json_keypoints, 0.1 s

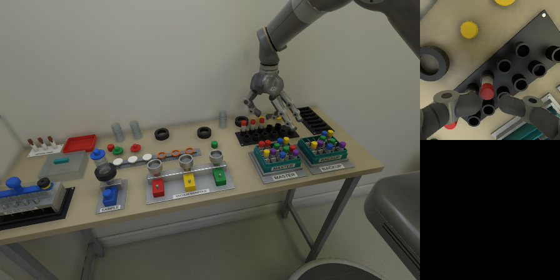R 586 234 74, -1 -1 -100, -70 -72 1, 19, tips 0 -22 158, 30 124 157, 0 20 161, -30 122 159. Base. Camera -103 547 554, 77 -12 -62, -18 -98 -4
{"arm": {"points": [586.6, 235.1, 193.9, 599.1, 247.8, 73.6, 572.1, 220.0, 74.1], "thumb": [0.0, -22.3, 158.3], "index": [30.3, 124.4, 156.7], "middle": [0.0, 19.8, 160.6], "ring": [-30.3, 122.0, 159.5]}, "base": [0.0, 0.0, 0.000]}

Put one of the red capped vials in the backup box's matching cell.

{"arm": {"points": [586.9, 234.0, 182.9, 600.8, 248.4, 63.0, 573.8, 220.5, 62.8], "thumb": [0.0, -22.5, 158.3], "index": [30.3, 124.1, 157.0], "middle": [0.0, 19.6, 160.6], "ring": [-30.3, 125.3, 156.1]}}
